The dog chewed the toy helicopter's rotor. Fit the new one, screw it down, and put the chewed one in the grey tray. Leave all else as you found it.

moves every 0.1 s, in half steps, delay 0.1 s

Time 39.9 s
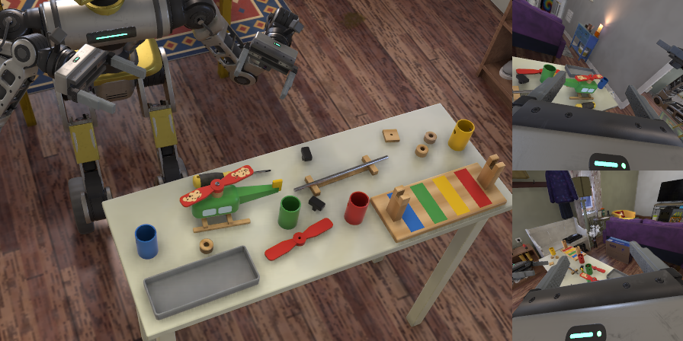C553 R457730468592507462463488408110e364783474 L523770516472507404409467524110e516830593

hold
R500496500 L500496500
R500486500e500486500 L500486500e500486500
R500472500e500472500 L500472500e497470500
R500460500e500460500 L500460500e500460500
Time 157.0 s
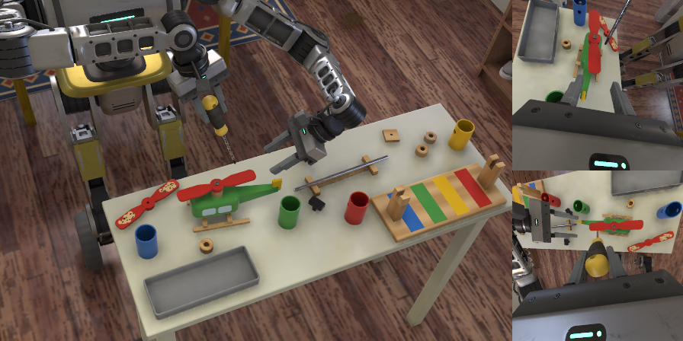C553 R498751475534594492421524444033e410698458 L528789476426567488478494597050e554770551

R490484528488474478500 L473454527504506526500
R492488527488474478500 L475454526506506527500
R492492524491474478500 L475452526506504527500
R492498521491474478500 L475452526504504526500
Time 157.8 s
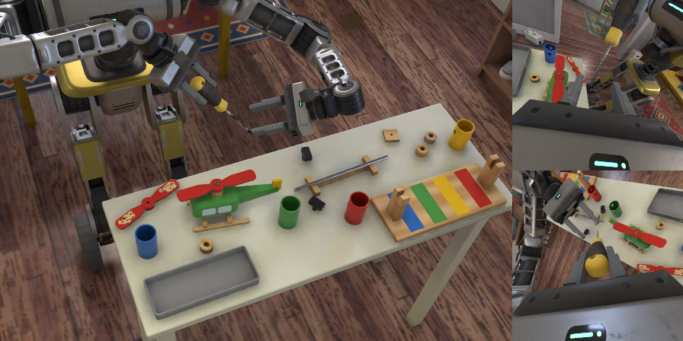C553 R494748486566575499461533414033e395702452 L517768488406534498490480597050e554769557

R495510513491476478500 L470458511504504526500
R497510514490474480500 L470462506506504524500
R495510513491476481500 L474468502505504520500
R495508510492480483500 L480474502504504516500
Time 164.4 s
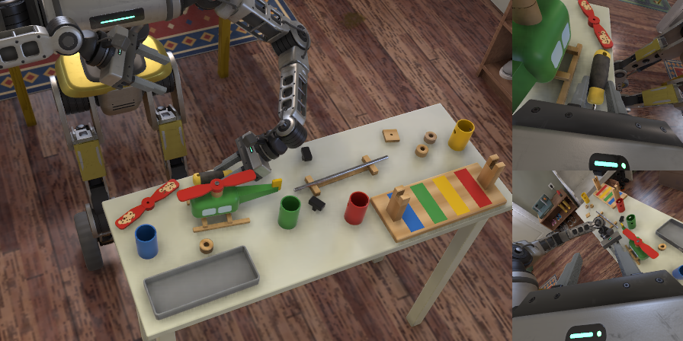C553 R472738487581556514498527404060e360709453 L500824487422559478473500596031e544783571

hold
hold
L500500500501500499515
hold
hold
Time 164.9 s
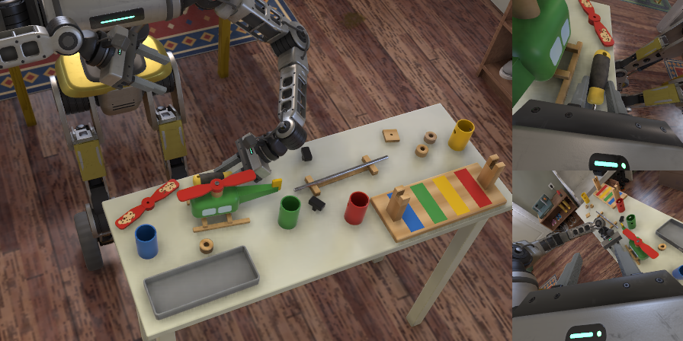C553 R472738487581556514498527404060e360709453 L500825487422559478473500596042e544783570

hold
L503492500
L507476502
L508456503500498500500
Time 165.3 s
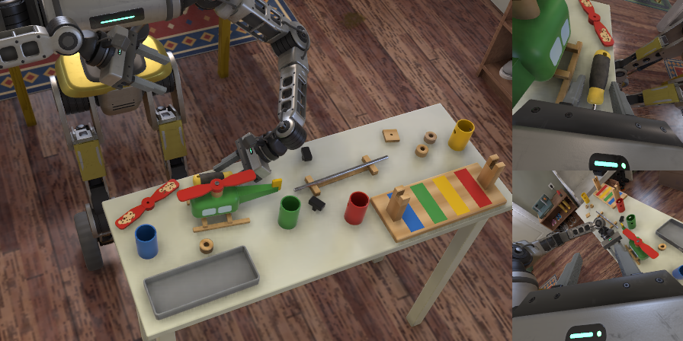C553 R472738487581556514498527404060e360709453 L500824487422559479473500596046e544783570

L506436503501496499500
L486430497502490496497
L455434489503480492500
L432446481503474489500
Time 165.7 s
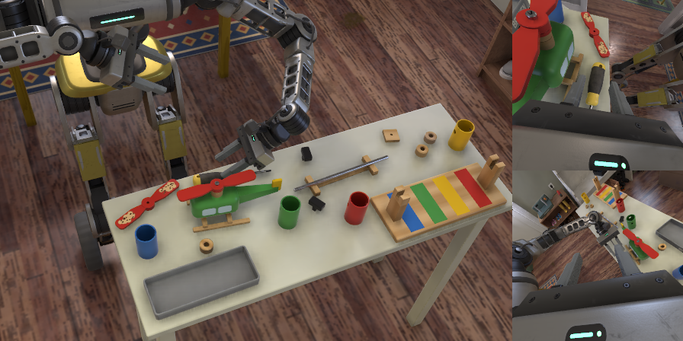C553 R472738488581556514498527404060e360709453 L500812487424561476469500595043e548777572

L420456475503476492500
L416466471505476493500e480536451
L415476469506474492500e465550435
L418496464508472490500
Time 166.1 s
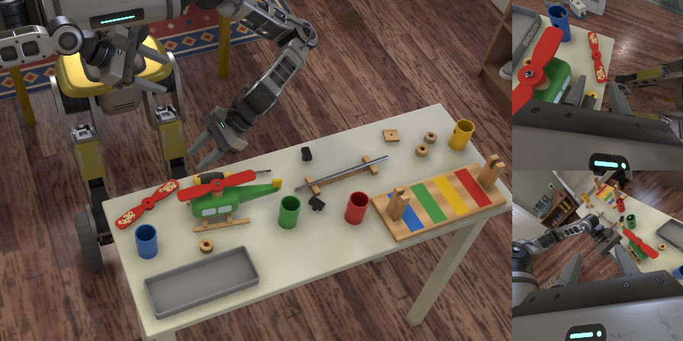C553 R472738487581556514498527404060e360709453 L484802482435567465452500588043e547780566

L424522458508470490500
L435538459508472490500
L449546462506476492500
L463542471505480493500
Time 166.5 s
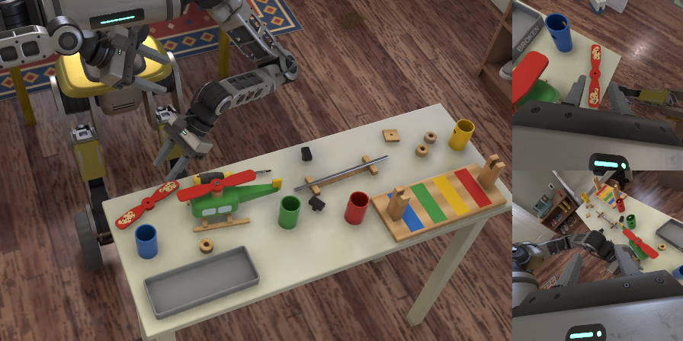C553 R472738487581556514498527404060e360709453 L466805474448574457435499576043e534792551

L475530482503486494500
L488516490
L496506496501498499500
hold
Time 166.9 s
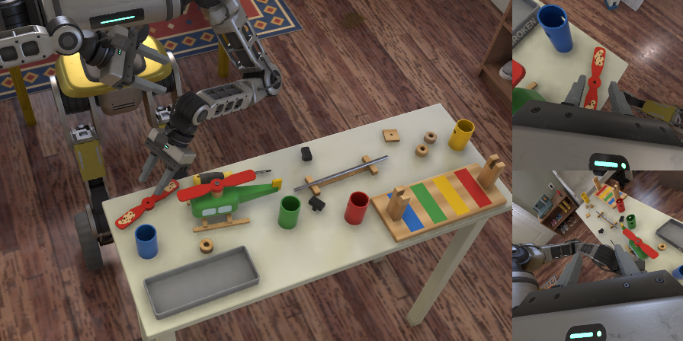C553 R472738487581556514498527404060e360709453 L460812469456577454427500569043e526797547

hold
hold
hold
L497514497
L493530493
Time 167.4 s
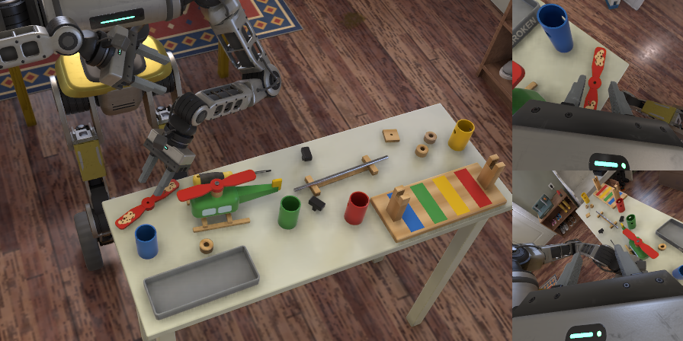C553 R472738488581556514498527404060e360709453 L460812469457577454427500568043e526797546

L489542488
L488546487
L492538491
L496526496
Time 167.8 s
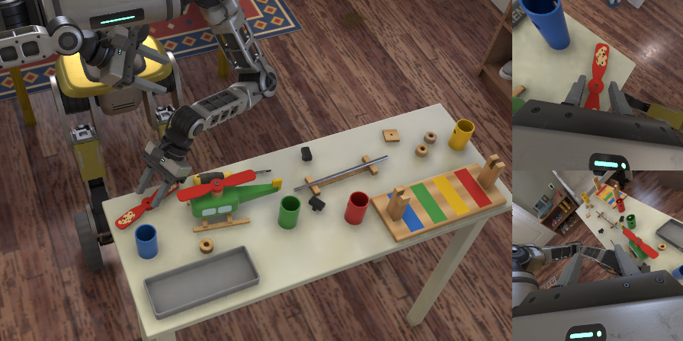C553 R472738487581556514498527404060e360709453 L458821466457577454427500568043e523799547

L499520499
L500516500
L500510500
hold
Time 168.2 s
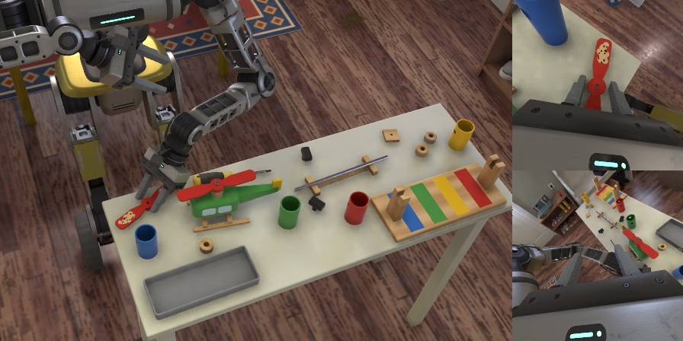C553 R472738487581556514498527404060e360709453 L458826466457577454427500568043e523799548

L500500500
L500500500500500500460
L500500500500500500460
L500500500500500500460
L500500500500500500490
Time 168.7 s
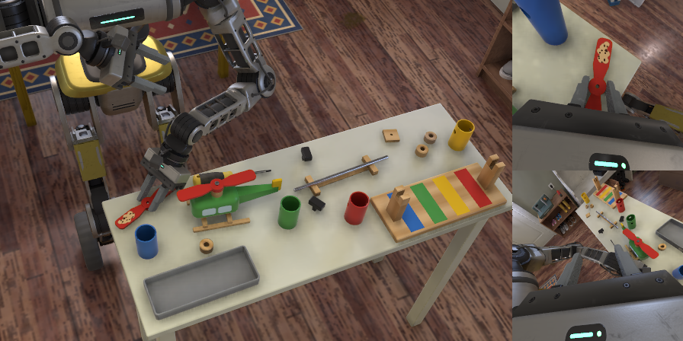C553 R472738487581556514498527404060e360709453 L458826466456577454427500568031e523799548

L500500500500500500490
L501500499500500500490
hold
hold
L500500500
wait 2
L500484500
L500466500
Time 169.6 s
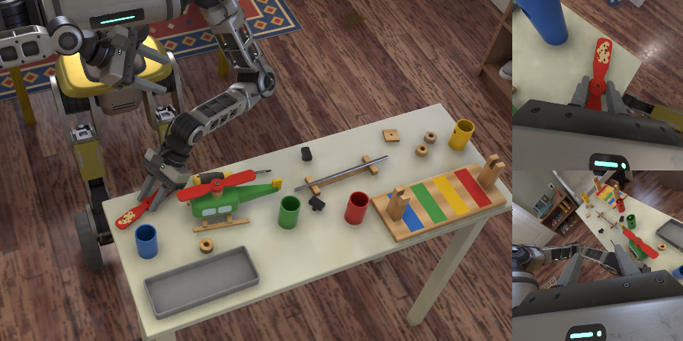C553 R472738487581556514498527404060e360709453 L458826466457577454427500568031e523799548

L500456500
L502450496
L506442483500502500500
L510434472500504500500
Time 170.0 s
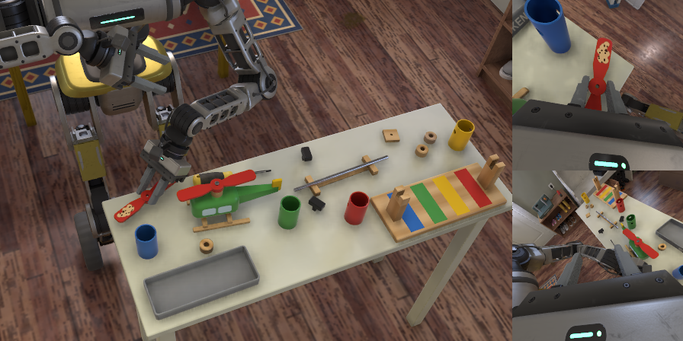C553 R472738488582556514498527404060e360709453 L458817465457577454427500568031e524798545

L512424462500506500500
L518416454500508500500e502470431
L522418447500510500500
L527426440500510500500
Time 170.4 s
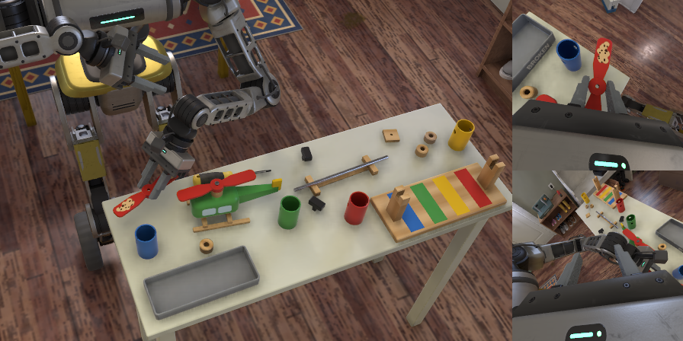C553 R472738487582556514498527404060e360709453 L461800457455577456430500572031e525793532

L539446430500510500500
L549468423499510501500
L553492419499510501500
L556512419500510500500e496472466
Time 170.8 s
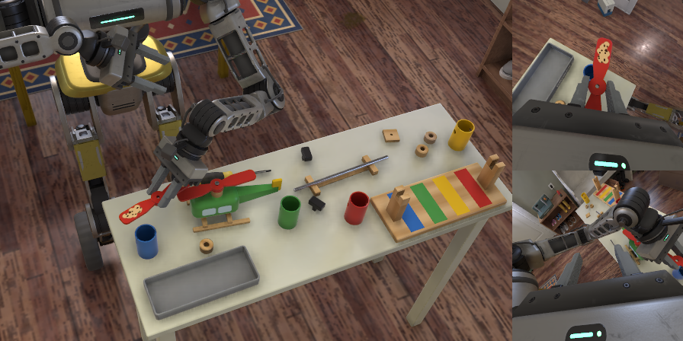C553 R472738487581556514498527404060e360709453 L469788442451577460436500577031e526783518

L557530426500510500500e493478471
L557548435499510499500e493482477
L556564443499508499500
L552574453499508499500
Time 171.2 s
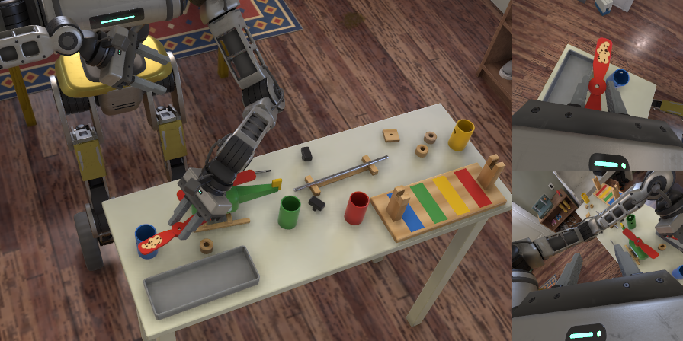C553 R472738487581556514498527404060e360709453 L482794426447577464443499582031e525777511

L544572462499508499500
L537564469499506499500
L526546479499504499500
L516530488
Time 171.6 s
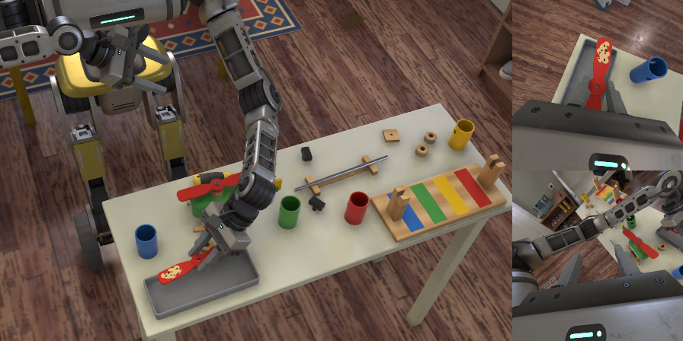C553 R472738487581556514498527404060e360709453 L492808417445577467448500586031e522774507

L507514493500500500500
hold
hold
hold
